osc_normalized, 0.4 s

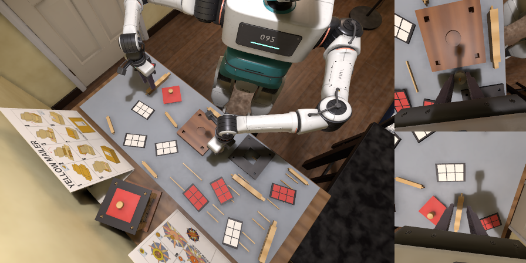R 280 -445 70, -3 1 -100, -42 -91 0, 40. L 466 -43 34, 0 0 -100, -90 43 0, 36. Base. Camera 717 -52 894, -32 -12 -94, -31 95 -1

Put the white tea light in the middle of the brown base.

[-0.005, 0.003, 0.191, 0.292, 0.664, -0.004, 0.37, -0.172, -0.371, 0.284, -0.006, 0.001, 0.025, 0.47, 0.000, 0.000, 0.000]
